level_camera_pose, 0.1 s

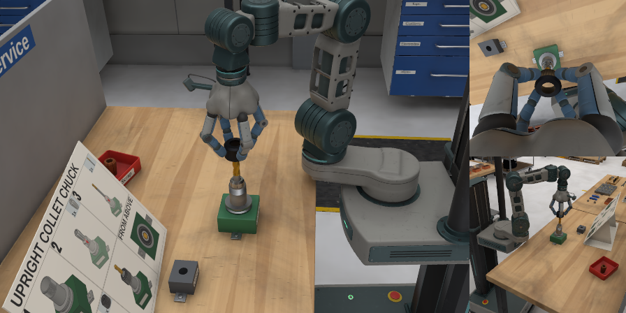R -31 619 908, -1 100 0, 92 1 40, 43, tips 0 -30 156, 31 0 157, 0 31 157, -30 0 157. Base. Camera 834, -3 58 81, 100 5 0
R492655477499600500592501540043t500500500i500500500m500500500r500500500 B500500500

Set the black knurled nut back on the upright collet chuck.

R492655477499600500591501541028t500526487i462500478m500463479r537500478
